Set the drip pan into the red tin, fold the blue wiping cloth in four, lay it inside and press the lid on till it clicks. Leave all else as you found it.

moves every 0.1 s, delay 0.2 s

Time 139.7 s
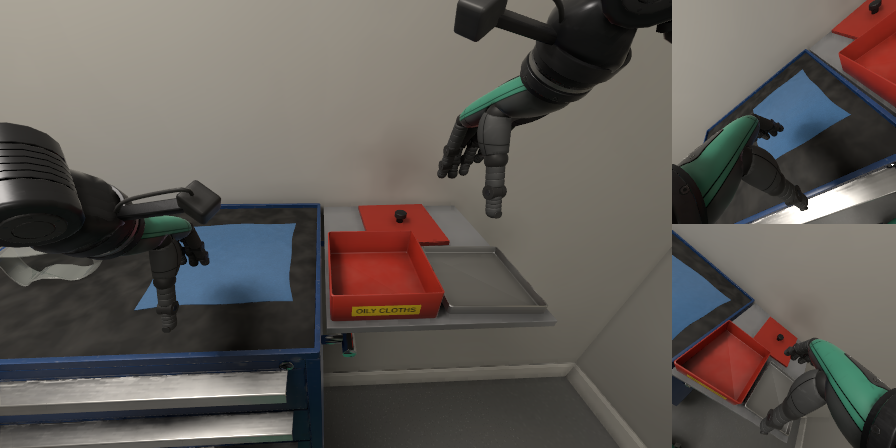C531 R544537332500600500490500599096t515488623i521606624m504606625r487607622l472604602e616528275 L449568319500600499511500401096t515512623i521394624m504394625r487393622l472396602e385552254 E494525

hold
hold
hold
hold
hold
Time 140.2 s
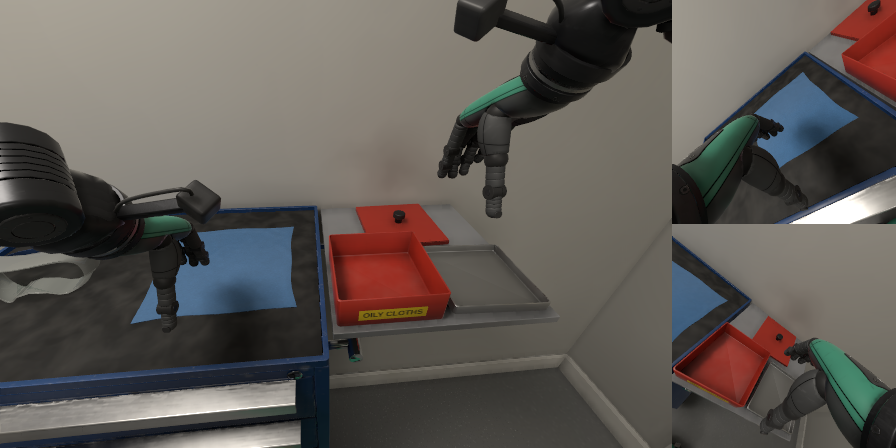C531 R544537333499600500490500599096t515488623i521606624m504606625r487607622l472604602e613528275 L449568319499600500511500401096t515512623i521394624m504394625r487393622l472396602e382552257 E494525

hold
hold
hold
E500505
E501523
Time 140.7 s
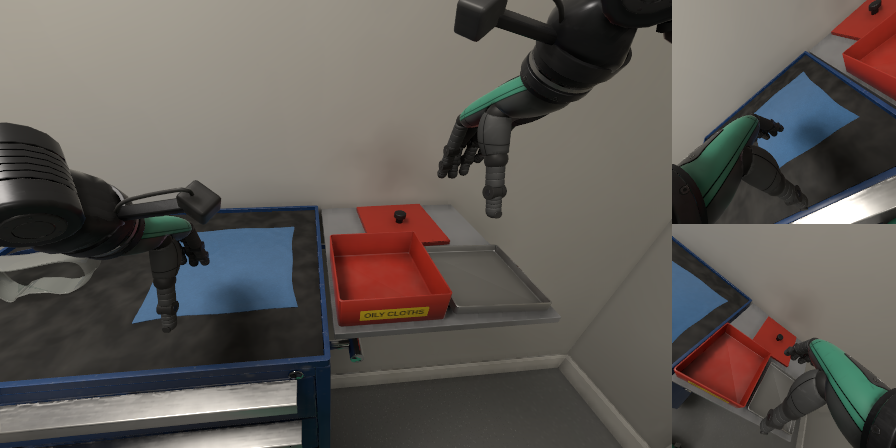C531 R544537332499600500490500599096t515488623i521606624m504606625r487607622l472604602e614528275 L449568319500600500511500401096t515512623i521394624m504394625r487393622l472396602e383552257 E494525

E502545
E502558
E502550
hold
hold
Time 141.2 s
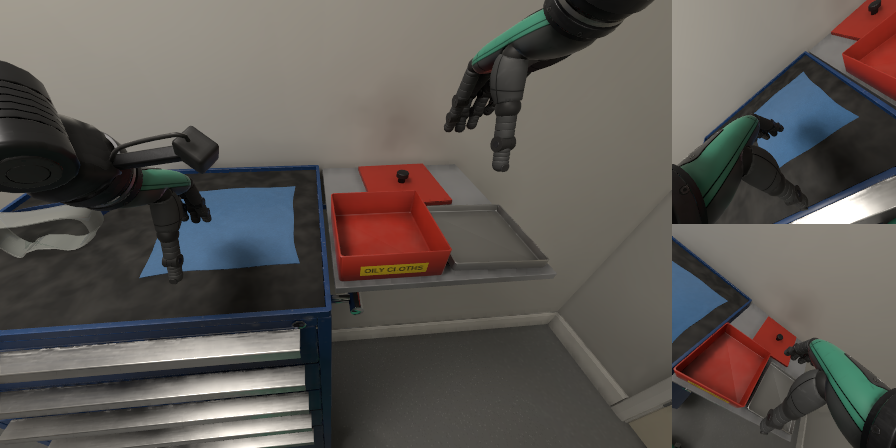C541 R544533334499600500490500600096t515488623i521606624m504606625r487607622l472604602e614524275 L450565321500600500510500401096t515512623i521394624m504394625r487393622l472396602e383549259 E494535

hold
hold
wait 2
R502502503499500500500t500501500i500499500m500499500r500499500l500499500
R504505506t500506501i500494501m500493500r500493500l500495503
R507510511497500500500t500511501i500489501m500488500r500488500l500492504
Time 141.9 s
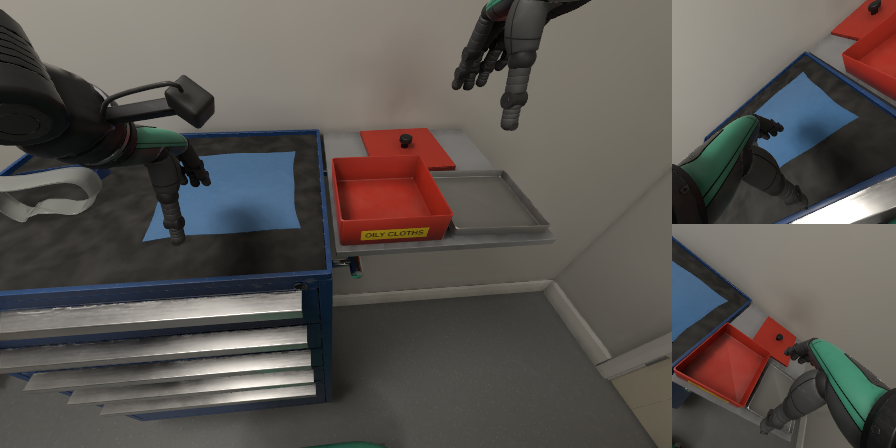C545 R544532334499600500491500600096t515488623i521606624m504606625r487607622l472604602e614523276 L450563322500600500510500400096t515512623i521394624m504394625r487393622l472396602e383548260 E494539

R509514516496500500500t500515501i500486501m500488500r500488500
R511516519496500499500t500513500i500488500m500488500r500488500l501493503
R511517520496500499500t500512500i500489500m500488500r500488500l501494503
R511516519496501499500t500513500i500489500m500488500r500488500l500490503
R511517519496501500500t500514500i500488500m500488500r500488500l500486502
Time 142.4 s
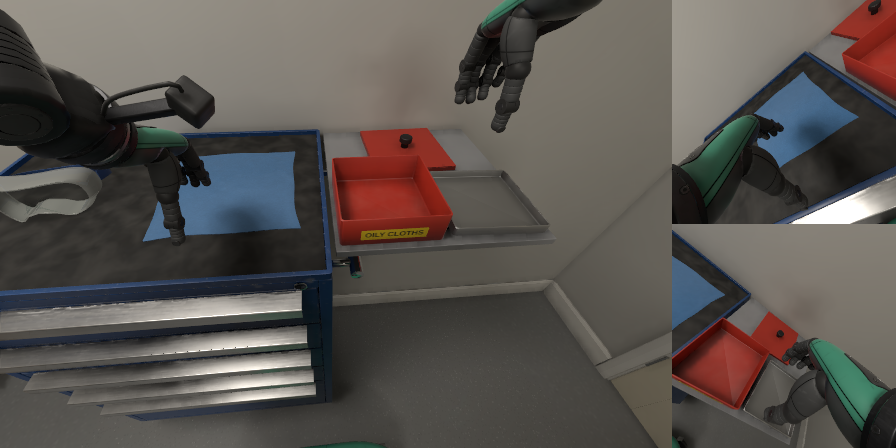C545 R549538341500600494490506599070t515505624i521589626m504591625r488591622l472595607e614526277 L450563322499600500510500400096t515512623i521394624m504394625r487393622l472396602e383548260 E494539

R511517519496500500500t500511500i500488500m500488500r500488500
R511517520496500500500t500509500i500488500m500488500r500488500l500494499
R511517520496500499500t500509500i500487500m500488500r500488500l500493499
R511517520496500499500t500509500i500494500m500495500r500495500l500490500
R511517519496500499500t500503500i500495500m500495500r500495500l500489500
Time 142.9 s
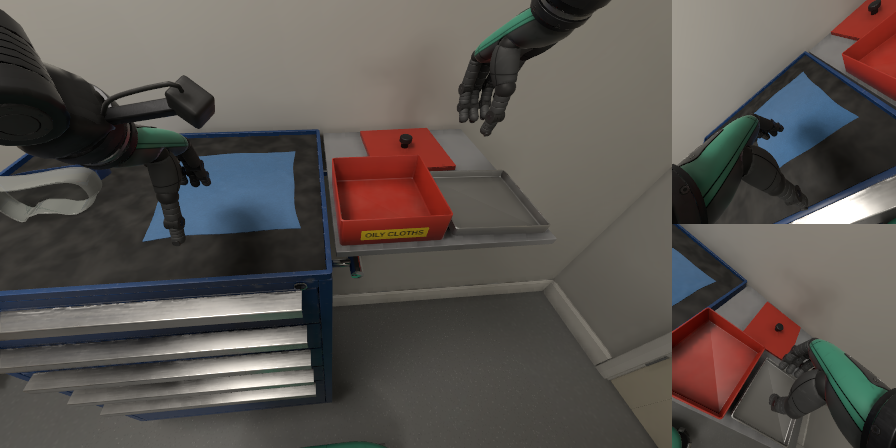C545 R554547351501599486491514599035t515521624i521571626m504572625r488572622l473579610e612528279 L450563322499600500510500400096t515512623i521394624m504394625r487393622l472396602e383548260 E494539

R511517519496500500500t500503500m500496500r500497500l500496500
R512517519496500500500t500502499i500497499m500498499l500496500
R512518519496501500500t501509498i500495499m500498499
R511522520497501499500t500501500i500499500
R511527520498500499500t500504499i500498499m500498500
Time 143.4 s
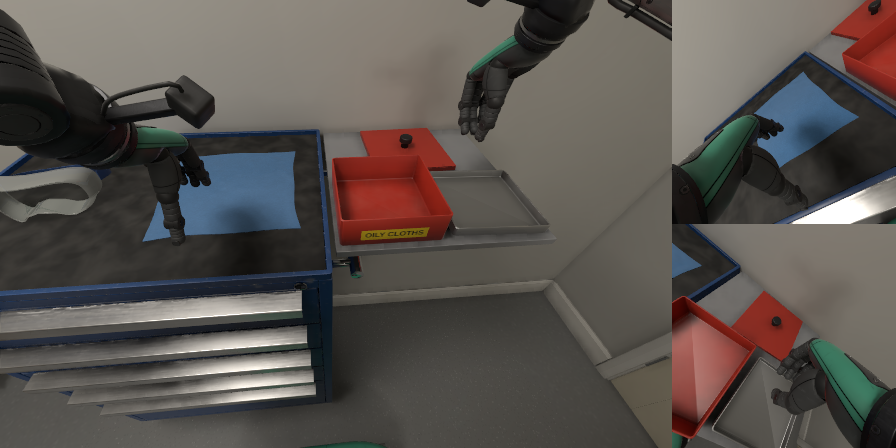C545 R560555359501598479491521597021t515528624i521564626m504564625r488565622l473569610e610530282 L450563322499600500510500400096t515512623i521394624m504394625r487393622l472396602e383548260 E494539

R511531520t500507498i500497499m500497500
R511531518t500498501i500502501m500500501
R509526513i500503501
R505517508
R502507504
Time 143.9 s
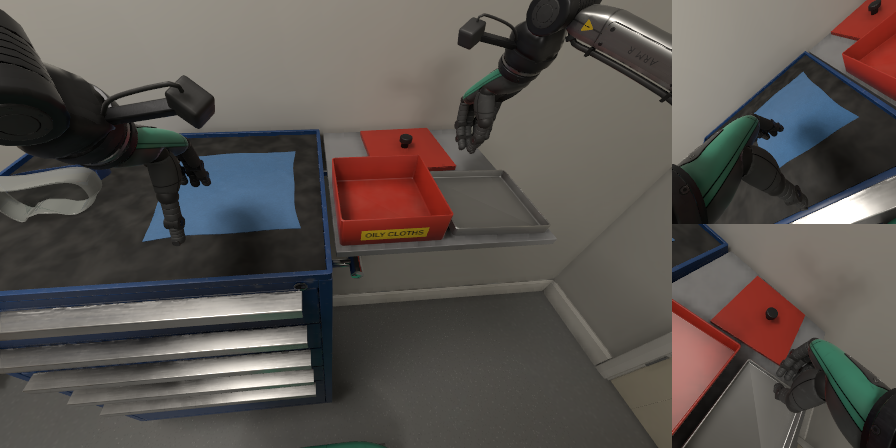C545 R566570370502597476492524597013t515534623i521561625m504562625r488564622l472566610e607534286 L450563322499600500510500400096t515512623i521394624m504394625r487393622l472396602e383548260 E494539

Ri500501500
hold
hold
hold
R503503500
R506507501
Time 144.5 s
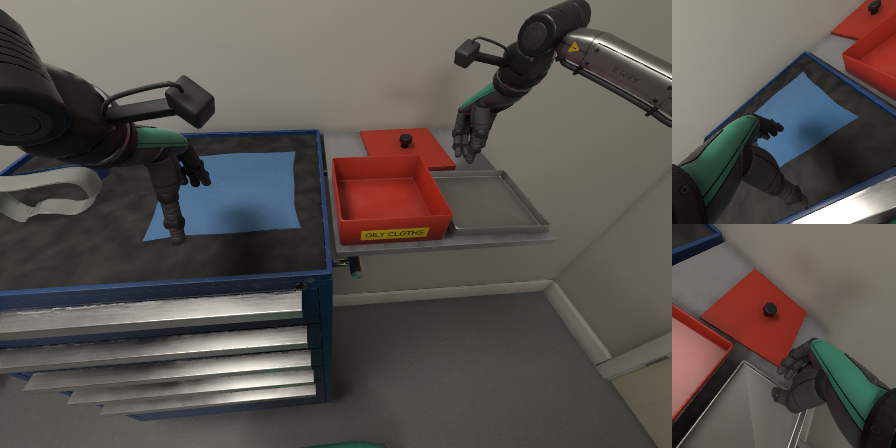C545 R567573371502597476492524597019t515530625i521564625m504563625r488564622l472566610e607535286 L450563322500600500510500400096t515512623i521394624m504394625r487393622l472396602e383548260 E494539

R509514501
R510519501
R508521500
R504518500
R501512500
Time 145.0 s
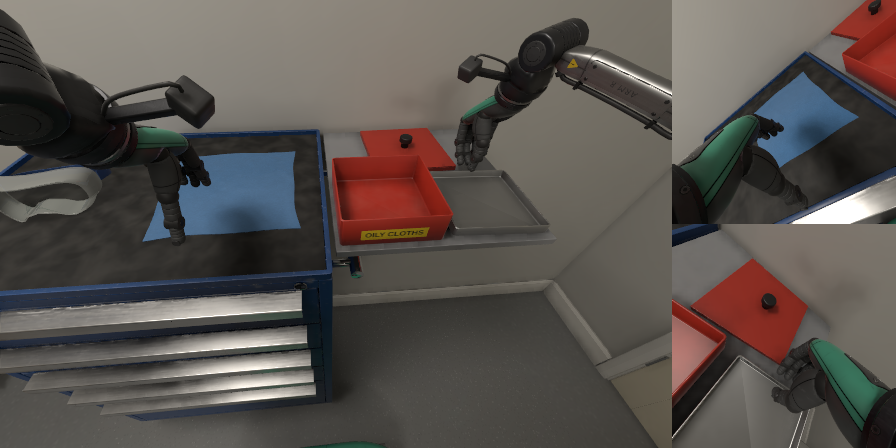C545 R571579372502597476492524597019t515530625i521564625m504563625r488564622l472566610e608537285 L450563322500600500510500400096t515512623i521394624m504394625r487393622l472396602e383548260 E494539

R499507500
hold
hold
hold
Rt500506500i500495500m500495500r500495500l500494500
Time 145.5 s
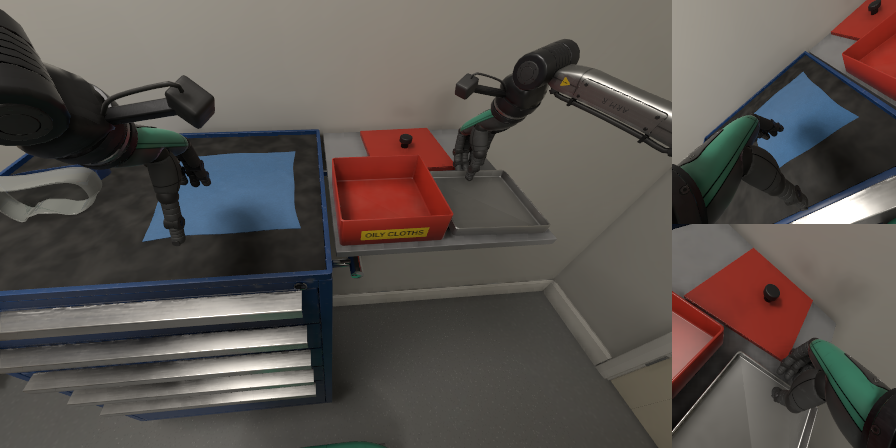C545 R571583372502597476492524597019t515530625i521564625m504563625r488564622l472566610e608539284 L450563322500600500510500400096t515512623i521394624m504394625r487393622l472396602e383548260 E494539

hold
Rt500506500i500495500m500494500r500494500l500494500
Rt500506500i500495500m500494500r500494500l500494500
Rt500505500i500495500m500494500r500494500l500494500
Rt500505500i500494500m500494500r500494500l500494500
Rt500505500i500494500m500500499r500495500
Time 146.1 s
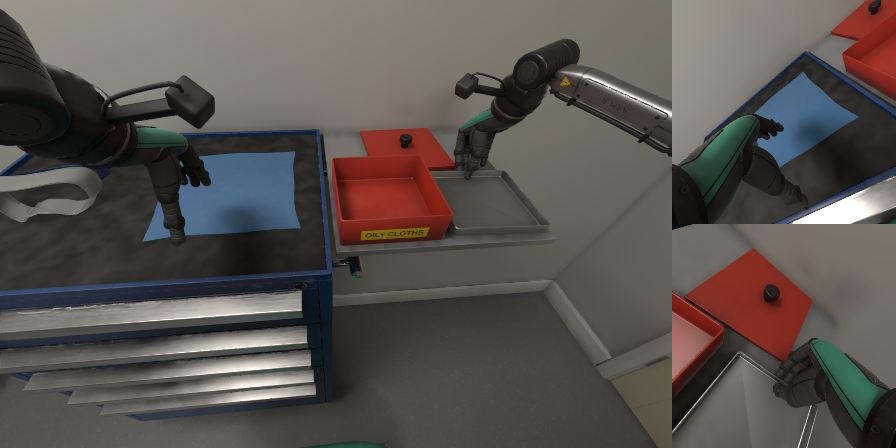C545 R571583372502597476492524597003t515538625i521556626m504555626r488556622l472557610e608539284 L450563322500600500510500400096t515512623i521394624m504394625r487393622l472396602e383548260 E494539

Rt500508497i500497498m500498498r500495500l500496499
Rt502519492i499493496m500495497
Rt503528486i499487493m500492496r501495498
R500498500t503529486i499486494r501494497 L498499503t500495501i500505501m500506500r500506500l500504502
R500495500m501493497 L493499509500501500500t500489501i500511501m500511500r500511500l500508504
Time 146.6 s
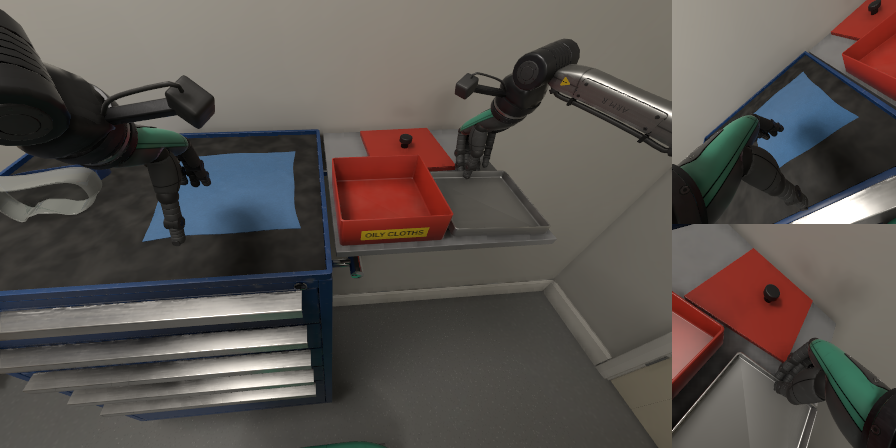C545 R571583372502597476492524597000t516541624i521555625m504553625r487551623l472551609e608539284 L450563322500600500510500400096t515512623i521394624m504394625r487393622l472396602e383548260 E494539

R500488500i498485493 L485498520500502500500t500489501i500512501m500512500r500512500l500508504
R500480499r501496498 L477498532501503500500t500488500i500512500m500512500r500512500
R500470499 L471498540501504500500t500488500i500511500m500512500r500512500l501506503
R499462500 L468498544501505500500t500495500i500499500m500503500r500506500l501507503
R496458500500499500500r500498499e494483506 L468500544501504500500t500491500i500504500m500503500r500506500l500510502
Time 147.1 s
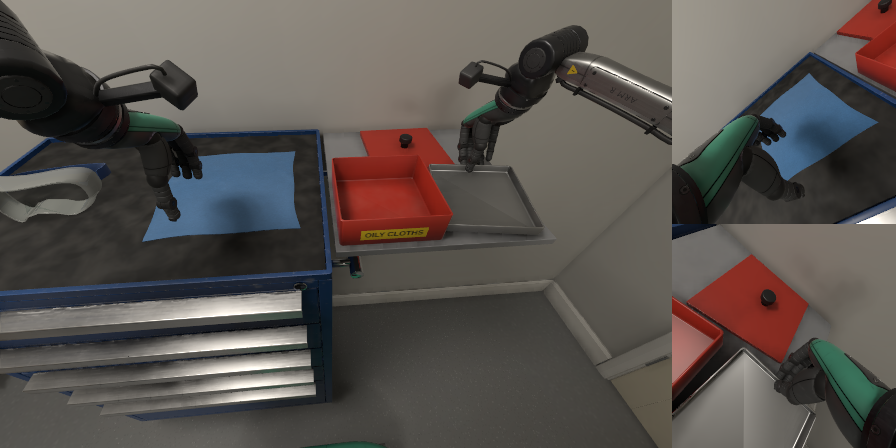C545 R571576371502597477492524597000t516541624i520554625m504553625r488549621l472551609e608537284 L442563333499600500506500400070t515496624i521412626m504411625r488410622l472405607e382548259 E494539

R490460499500498499500 L470503542502504500500t500498500i500502500m500502500r500502500l500505501
R480465498501497497500 L473511537t500496500i500503500m500505500r500504500l500504500
R469472497503496496500 L477522531i500504500m500505500
R461480497503495495500 L483527524501501500500t500491500i500504500m500502500
R457488497502496496500 L488526517t500499500i500501500m500501500
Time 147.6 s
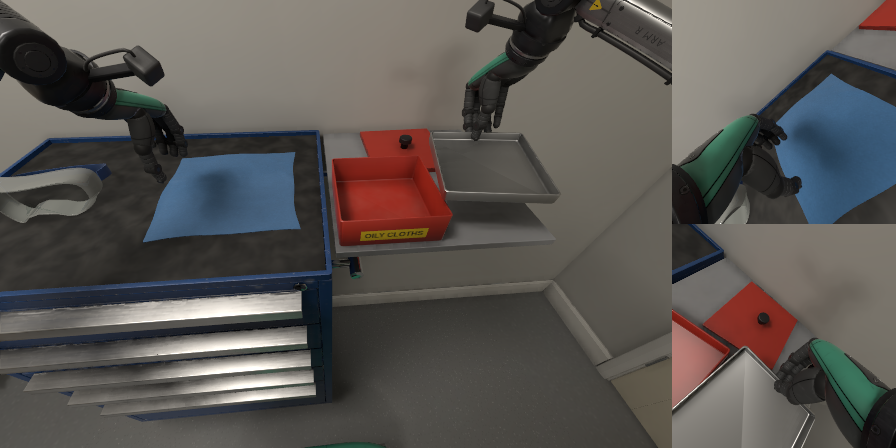C545 R566560372505598478489522597000t516541624i519555625m504553625r487548621l472551609e605531287 L429566352500600500500500400060t515490624i521414626m504415625r488416622l473414609e384549262 E494539

R455494498 L493518510t500498500i500501500m500502500
R455498498 L497509504t500504500m500501500
R456500498 L499502501
R457501497
R464501498t501527487r500499500
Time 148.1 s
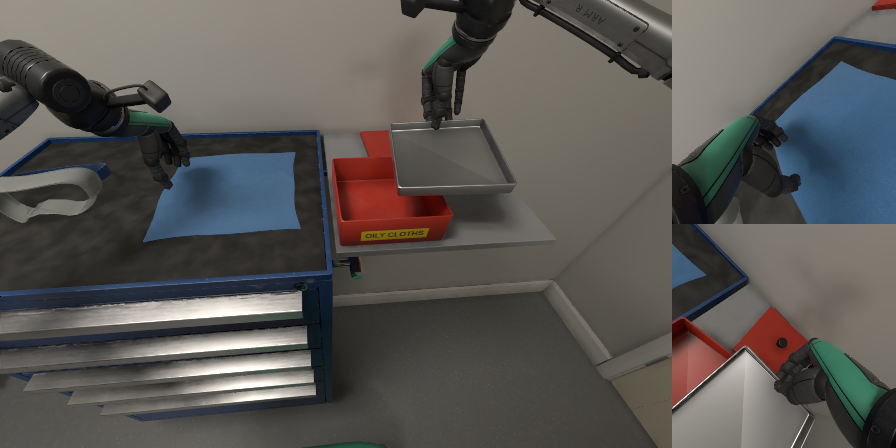C545 R542556371510598482486520597000t516541624i519555625m504553625r487548621l472551609e594528295 L424575358500600501499501400055t515488624i521417626m504418625r488417622l473415609e385552262 E494539

R475500498
R487499499
R495499499
hold
hold
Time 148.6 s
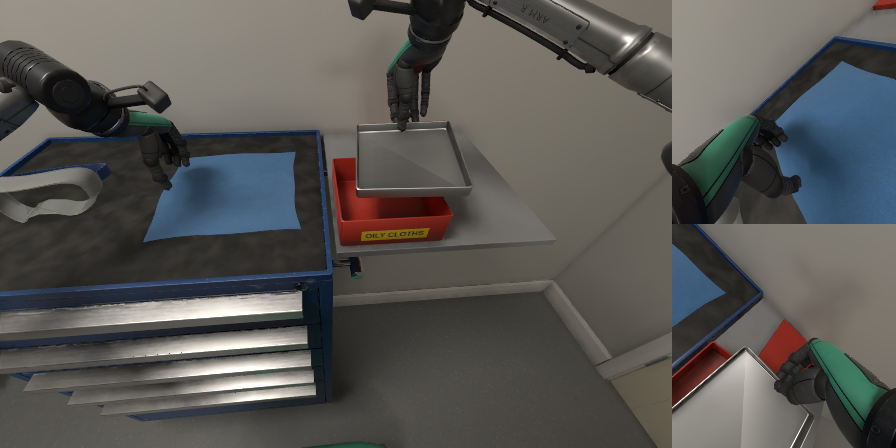C545 R531556370510598481486520597000t516541624i519555625m504553625r487548621l472551609e588527299 L424575358500600501499501400056t515489624i521417626m504418625r488417622l473415609e385552262 E494539

hold
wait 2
R496500499501498500500
R491501498502495500500
R485504497503492499500
R482506497503491499500
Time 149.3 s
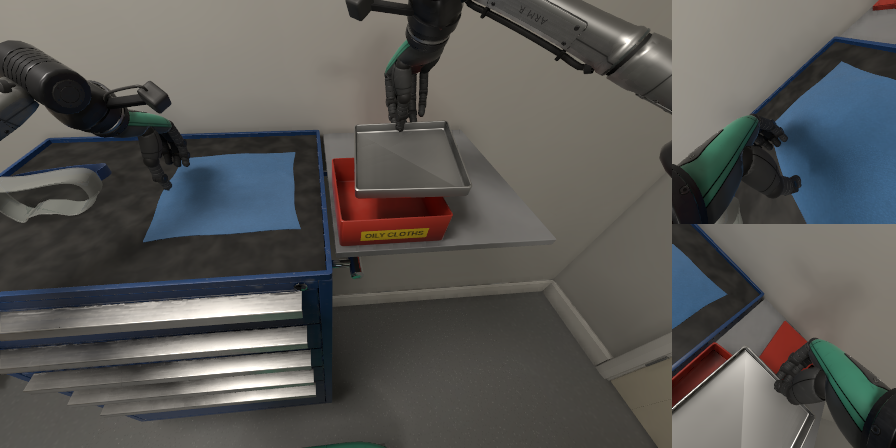C545 R530557370510598483484519597000t516541624i519555625m504553625r487548621l472551609e588527299 L424575358500600501499501400056t515489624i521417626m504418625r488417622l473415609e385552262 E494539

R483509497503493500500
R487509497t500527487
R491509497501498501500
R493508497500499502500
R497510497501499504500
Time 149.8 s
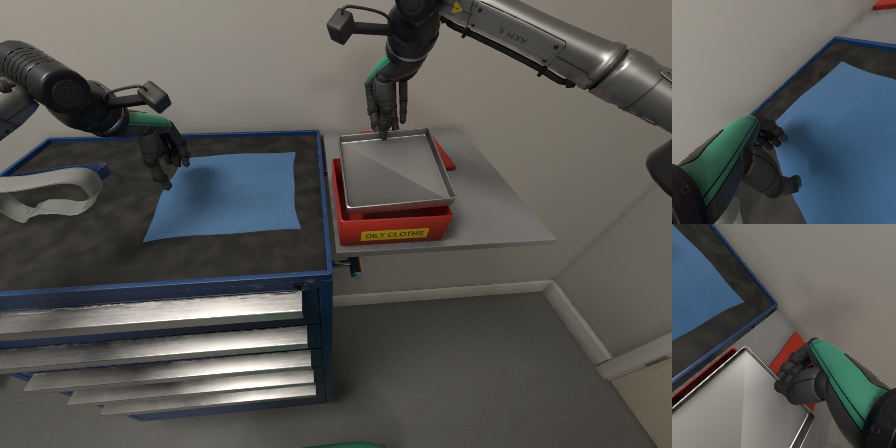C545 R522561369512599489474514596000t516541624i519555625m504553625r487548621l472551609e587529299 L424575358500600501499501400056t515489624i521417626m504418625r488417622l473415609e385552262 E494539

R501511497502499506500
R504513496505499506500
R504512495506499505500
R502511495506500502500
R501508497506500501500t500521491i500488495m500495497
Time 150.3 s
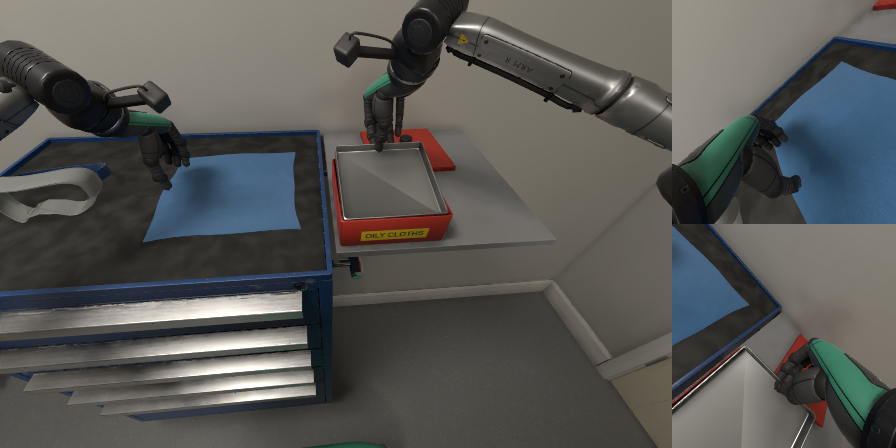C545 R521567368505600494471507595000t515541624i519555625m504553625r487548621l472551609e591533297 L424575358500600501499501400056t515489624i521417626m504418625r488417622l473415609e385552262 E494539

R500505499t500507498i500496499m500498500r500499500
R500502502t500499500i500501500m500501500r500501500l500501500
R500500503500500500500t500499500i500501500m500502500r500502500l500502500
R500500504t500499500i500502500m500503500r500503500l500503500
R500499504t500500499i500503500m500503500r500503500l500503500
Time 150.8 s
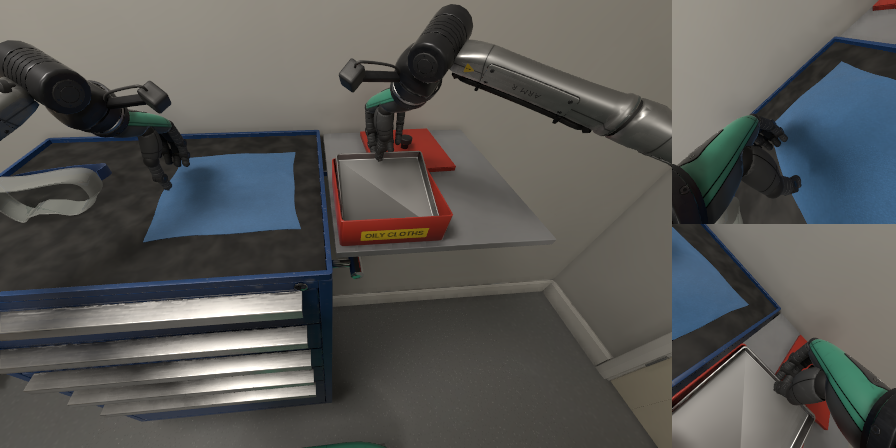C545 R522570367503600501471500596002t516537625i519556625m504553625r487549621l472552609e595536295 L424575358500600501499501400056t515489624i521417626m504418625r488417622l473415609e385552262 E494539

R500499505t499496499i500506500m500506500r500507500l500506500
R500499505t499496498i501505500m500507500r501507499l501507500
R499499505t499497498r500508500l500508500
R499500504t498499498i501501500r500507500l500506500
R500500504i501500500r500505501
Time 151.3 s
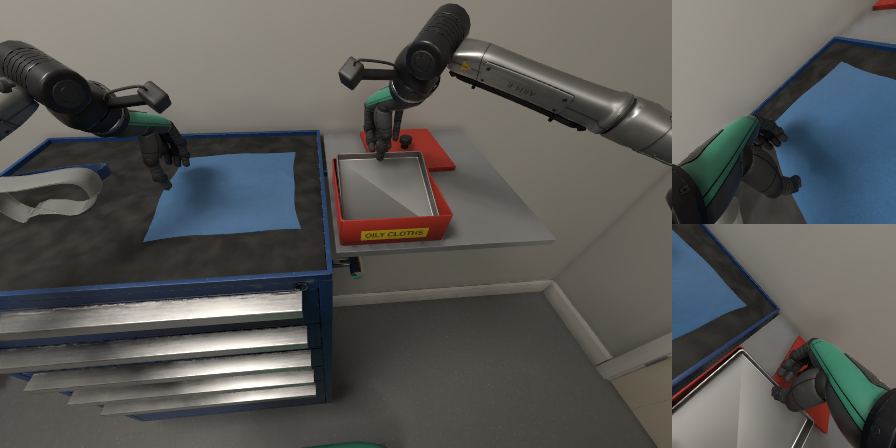C545 R522570369504600501471500596018t516529624i520562625m504561625r488557621l472561609e594536296 L424575358500600501499501400056t515489624i521417626m504418625r488417622l473415609e385552262 E494539

R500504504t498503499
R500508503t499505499
R500513502t499506500
R500515502
R500516503t500507500
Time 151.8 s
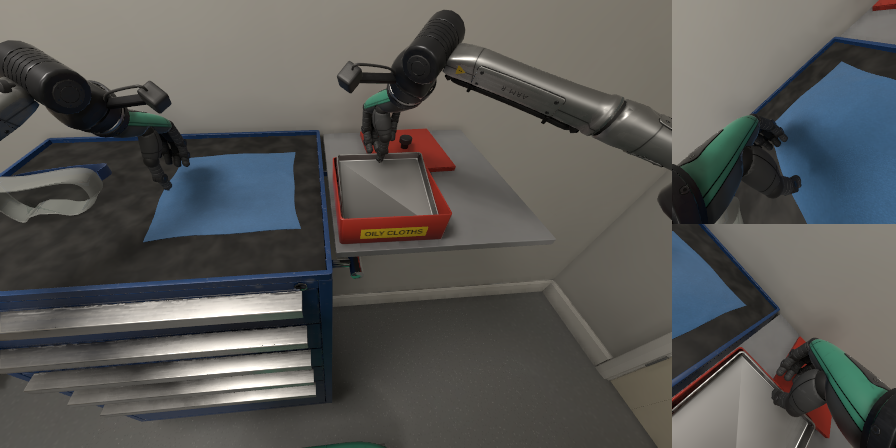C545 R521573371504600501471500596020t515527624i521562625m504562625r488562622l472564609e593537296 L424575358500600501499501400056t515489624i521417626m504418625r488417622l473415609e385552262 E494539

R500515503t500507499
R500511501t500507499
R500504499t500507499
R500490498
R500478498
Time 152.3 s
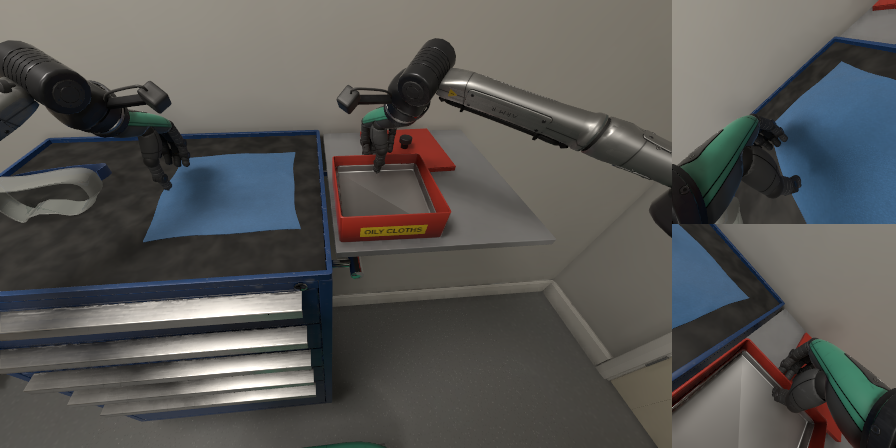C545 R521579372504600501471500596016t515531624i521562625m504562625r488562622l472564609e593539296 L424575358500600501499501400056t515489624i521417626m504418625r488417622l473415609e385552262 E494539

R495469498
R488469497t500497500i500502500m500502500r500503500l500503500
R472477496t500488500i500508500m500508500r500508500l500508500
R458487495t500483500i500513500m500513500r500513500l500513501
R448497494t500480500i500517500m500517500r500511500l500515501
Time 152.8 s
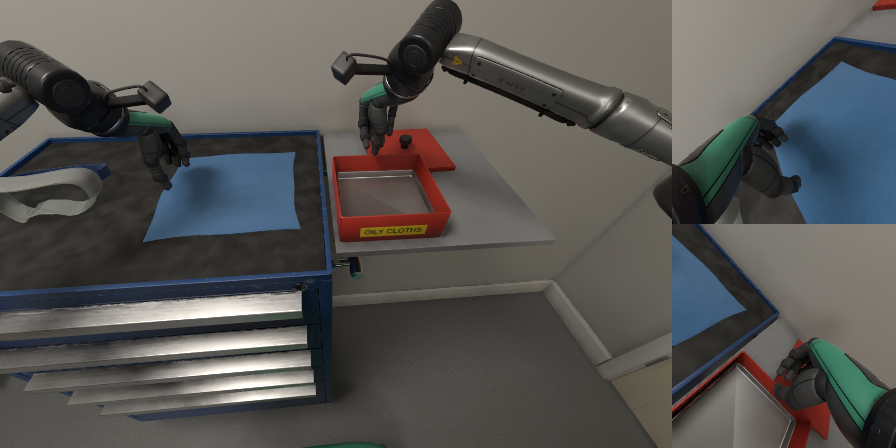C545 R516566371503600501471500596018t515532624i521564625m504564625r488565622l472567609e590534298 L424575358500600501499501400056t515489624i521417626m504418625r488417622l473415609e385552262 E494539

R445502493500501500500t500485500i500514500m500513500r500512500l501510500
R444509492500502501500i500508500r500509500l501507499
R446514491501503502500l500504499
R449518489501503503500l500503500
R453518490501503503500
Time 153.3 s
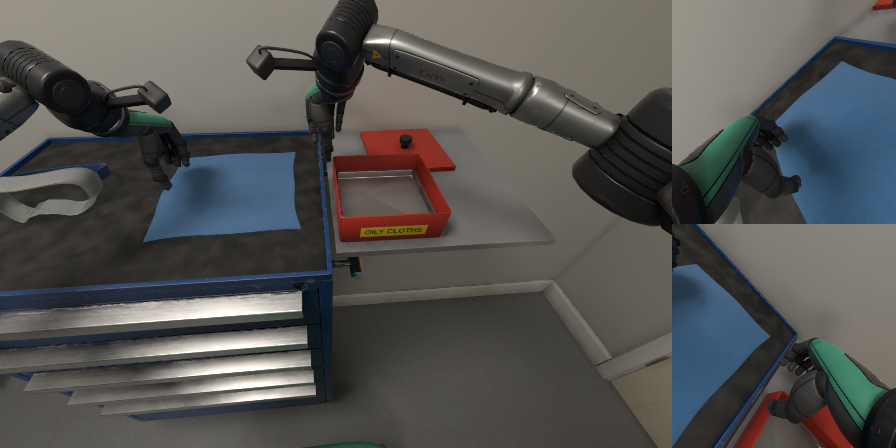C545 R492568368503600500472500596055t515512624i521582625m504582625r488581622l473582609e574533304 L424575358500600501499501400056t515489624i521417626m504418625r488417622l473415609e385552262 E494539

R464514492
R477509495500502501500
R490504497
hold
hold
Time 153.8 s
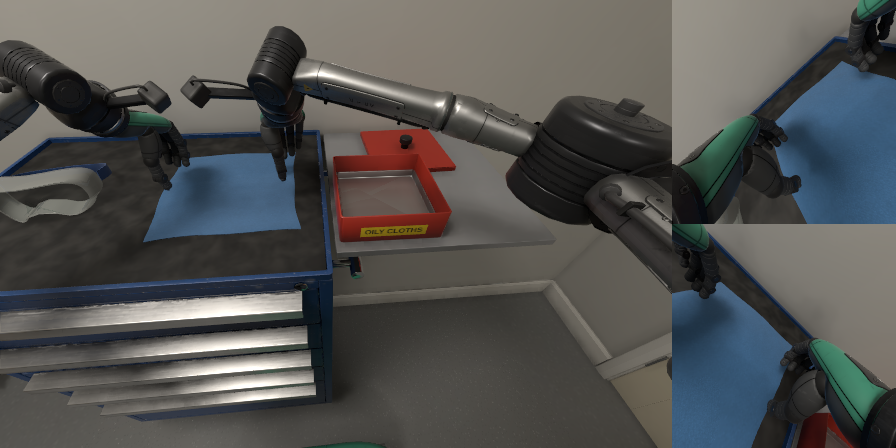C545 R474575364500600501476499597056t515511624i521582625m504582625r488583622l473585609e559535307 L424575358500600501499501400056t515489624i521417626m504418625r488417622l473415609e385552262 E494539

R501504501 L500504500
R500509501 L499509500
R500516502 L498516500
R500519502 L497519500
R501518501 L498518500
